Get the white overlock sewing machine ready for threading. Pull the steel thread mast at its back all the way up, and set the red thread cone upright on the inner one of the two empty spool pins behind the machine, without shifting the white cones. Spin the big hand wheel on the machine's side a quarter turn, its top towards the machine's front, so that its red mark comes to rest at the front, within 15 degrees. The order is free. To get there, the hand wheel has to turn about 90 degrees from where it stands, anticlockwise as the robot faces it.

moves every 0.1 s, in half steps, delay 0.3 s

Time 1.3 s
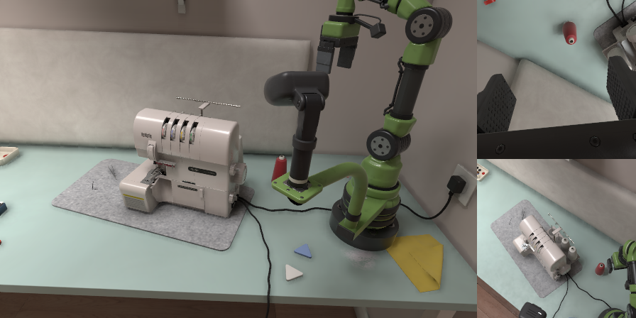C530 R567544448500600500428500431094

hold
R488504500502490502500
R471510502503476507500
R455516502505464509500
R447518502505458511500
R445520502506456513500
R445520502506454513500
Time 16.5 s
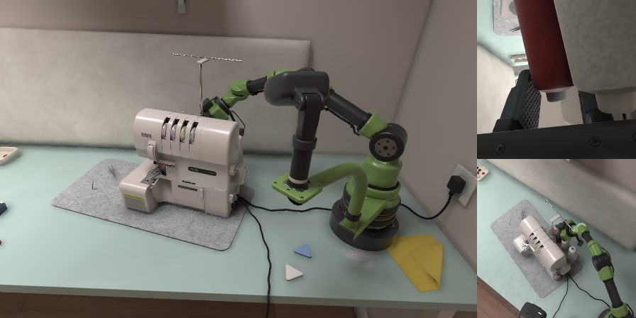C530 R472598461428567482525500403048

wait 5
R506480501
R514460504
R527448512492504501500
R540450520482508501500
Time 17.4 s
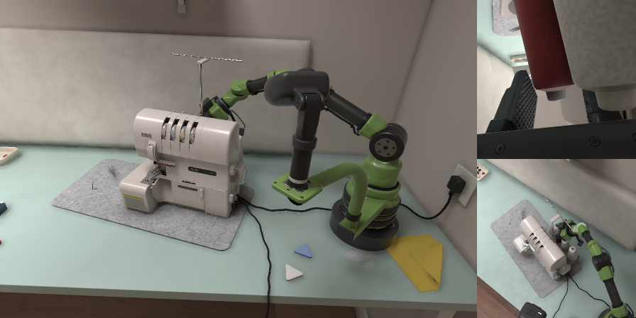C530 R472598461428567481525500403047

R556460518471512502500
R569470512463514503506
R579484499457516502500
R585496488453516501506
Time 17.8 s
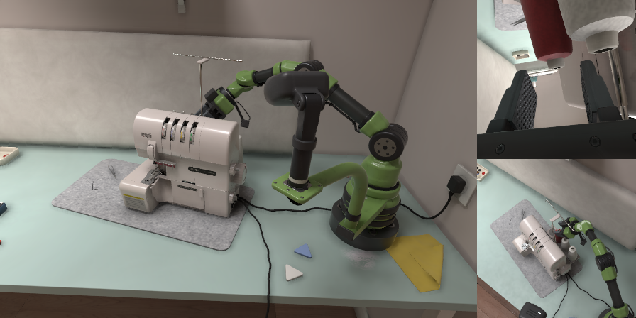C530 R477590463427565480522494403047

R590508479453518501500
R591518469453518501506
R593528461453518501500
R589534454451516501506
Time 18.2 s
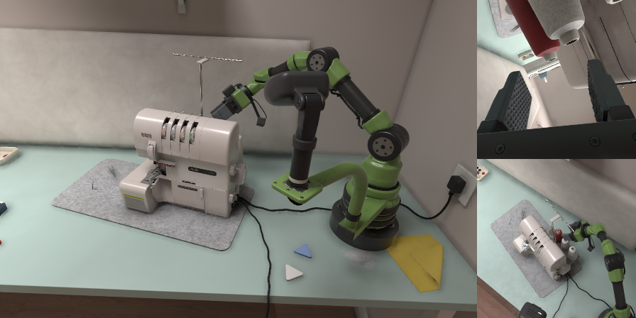C530 R490588463424558472513471405059

R584542452451516503500
R576546448453518503506
R565548445453518503500
R553550441453518503506
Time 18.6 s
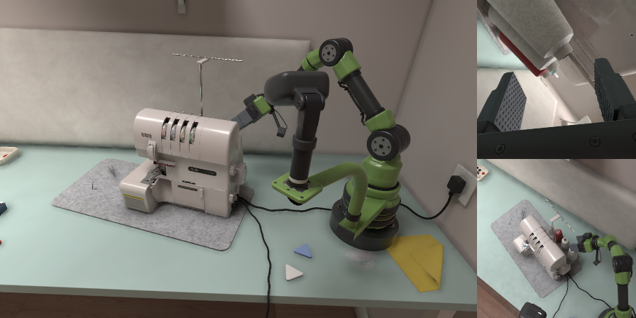C530 R505592457420549465504447415071

R533552440453518503500
R517556440453518503500
R501560437455520502500
R493562436458518500500
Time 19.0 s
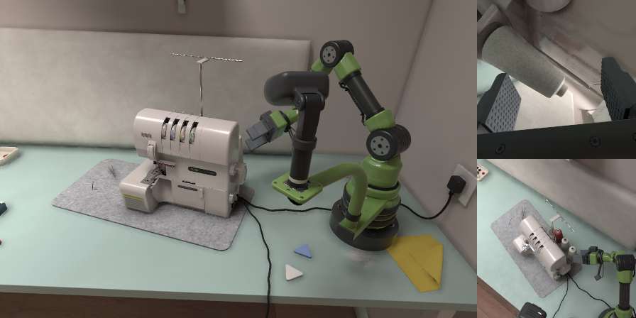C530 R515599448415537462498426433083

R489560434462514499500
R487554434468510497500
R475542438476508499500
R465530446486506498500
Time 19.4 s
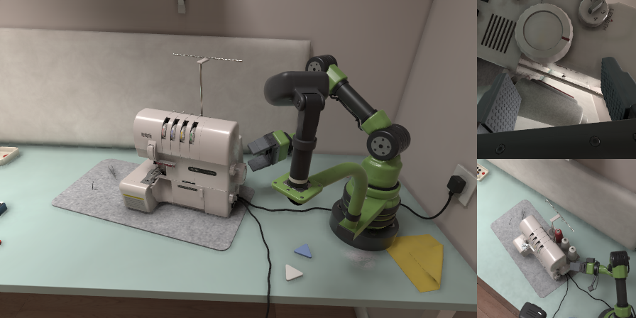C530 R515609438410526464493411454083

R469518465
R483508481
hold
hold
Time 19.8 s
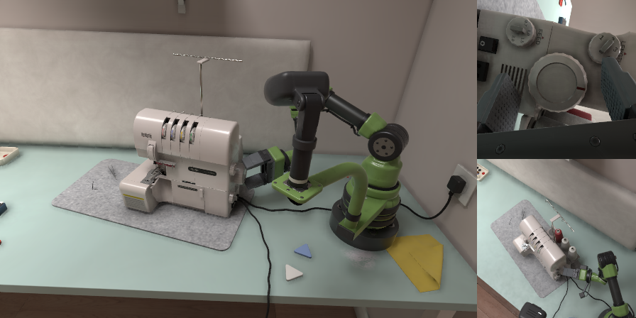C530 R511616428409522465490406467083

hold
R500500500500500500460
R500500500500500500460
R500500500500500500460
R500500500500500500460
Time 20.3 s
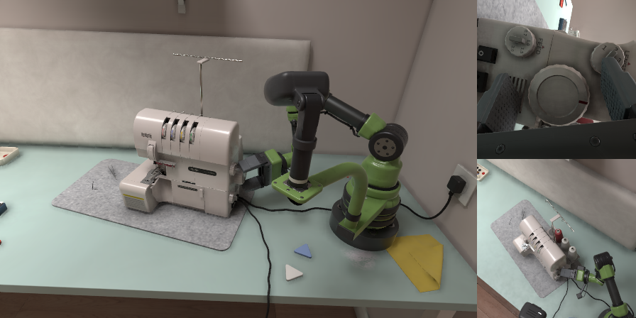C530 R510617426409522465490406467083

R500500500502500500490
R500500500515500496490
R500502502527500492490
R500504502540500488500
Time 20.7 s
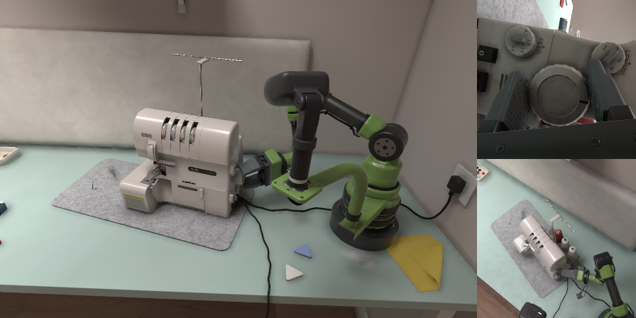C530 R510617426409522465490406467059

R500504502544500486500
R500504502546500487500
R501504504544500486500
R501504504546500487500
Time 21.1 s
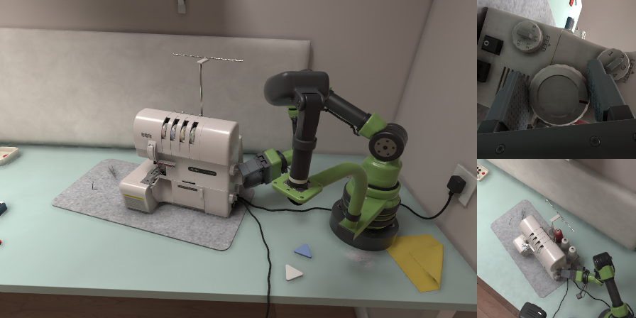C530 R510617427410532470485413453059

R501504504547500485500
R501504504547500485500
R501502504544500486500
R501502504544500486500
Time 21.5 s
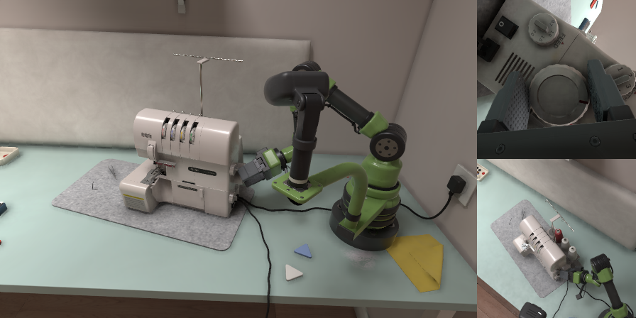C530 R510618427413546480479430432059

R501502504544500486500
R501502506546500487500
R501502506546500487500
R501502506546500487500
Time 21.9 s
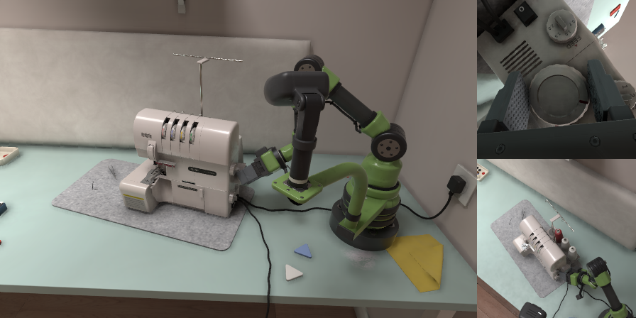C530 R510619428418556493474452416059

R501502506544500486500
R501500506544500486500
R501500506544500486500
R501500506547500485500
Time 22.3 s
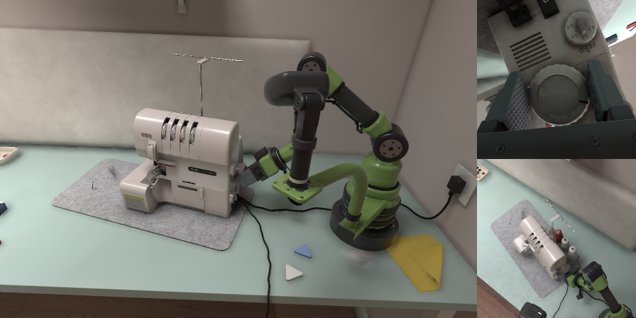C530 R510619429422563509471478407059

R501500506547500485500
R501500506547500485500
R501498506542500486500
R501500504530500490500
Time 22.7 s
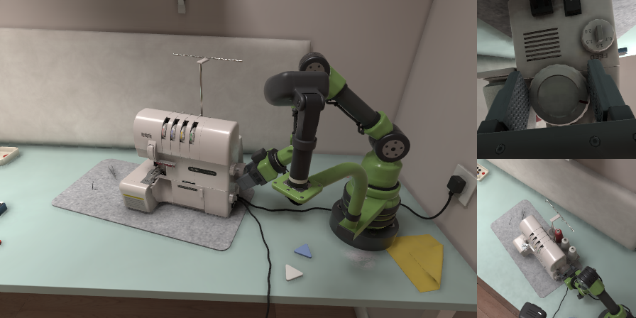C530 R511619430428564526470505405059

hold
R500500502506500499500
hold
hold
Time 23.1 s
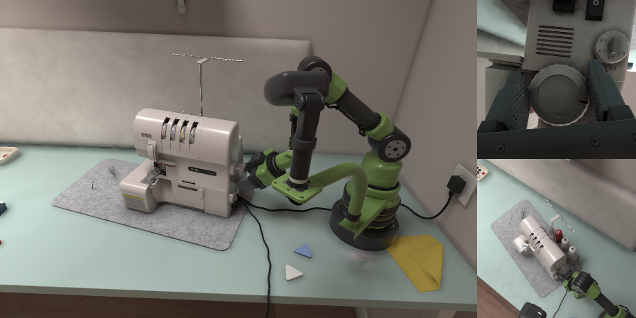C530 R511619431432562540471528408059

hold
R500500500500500500514
hold
hold
hold
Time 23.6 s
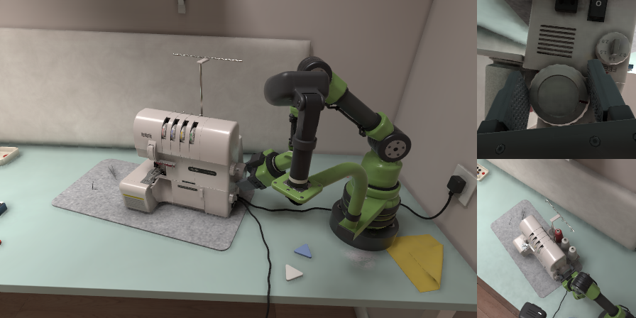C530 R511619431433562541471529409059

R507496497498502498500
R518490490497504492500
R533480485494506483507
R546470476494508475500
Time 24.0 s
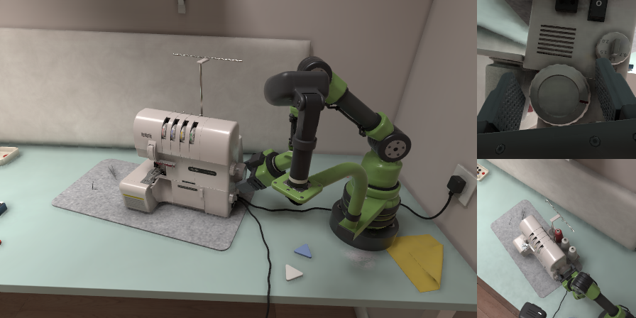C530 R511619431433562541471529409073

R554464474490510470521
R559464470490510468500
R559464470490510468500
R555468472490508470500
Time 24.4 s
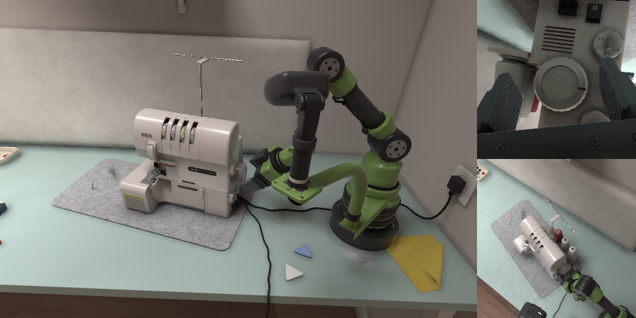C530 R517615428441569541471530409090

R542474476491506477500
R525486483
R509494491497502493500
hold
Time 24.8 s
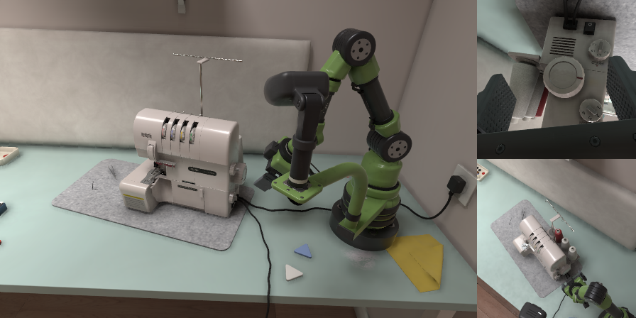C530 R526609423456580540471530409094

R500500500
hold
hold
hold
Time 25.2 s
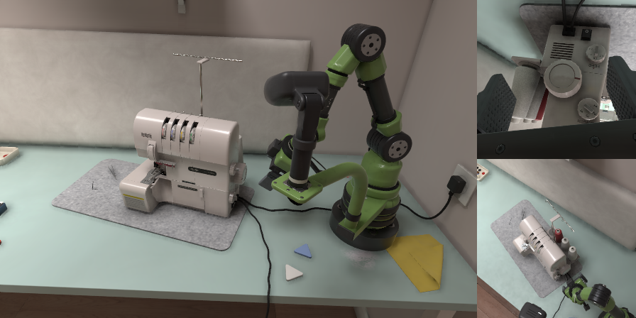C530 R528608422460583539471529409094

hold
hold
hold
hold
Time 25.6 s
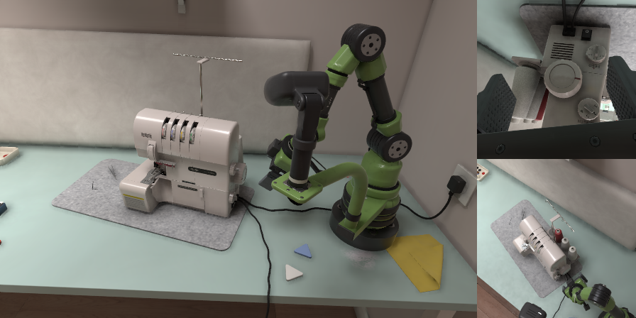C530 R528608422460583539471529409094

hold
hold
hold
hold
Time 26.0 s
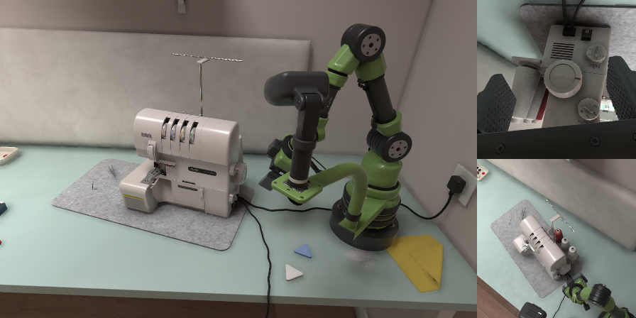C530 R528608422460583539471529409094

done
